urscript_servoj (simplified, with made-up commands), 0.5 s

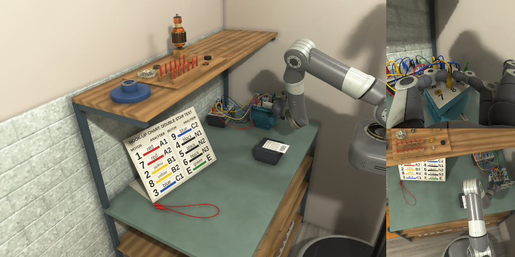R joints 0 60 -25 123 58 -95 138, 617 -358 189, 72 -70 0, -70 -72 -1, 6, tips 0 -17 158, 30 119 161, 0 13 159, -30 117 163. Torso joints 848. Base. Camera 160 1200 910, 47 -73 -49, -86 -51 -6
servoj([0.0018, 1.0509, -0.4328, 2.1386, 1.0095, -1.6580, 2.4043])
rq_move(245)
set_thumb([0.000, -0.017, 0.158])
set_index([0.030, 0.119, 0.161])
set_middle([0.000, 0.013, 0.159])
set_ring([-0.030, 0.117, 0.163])
set_torso([0.848])
set_base([0.000, 0.000, 0.0000])

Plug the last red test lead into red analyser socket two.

servoj([-0.0213, 1.0413, -0.4308, 2.1859, 1.0413, -1.6939, 2.4311])
rq_move(221)
set_thumb([0.000, -0.023, 0.158])
set_index([0.030, 0.125, 0.157])
set_middle([0.000, 0.021, 0.159])
set_ring([-0.030, 0.125, 0.157])
set_torso([0.849])
set_base([0.000, 0.000, -0.0001])
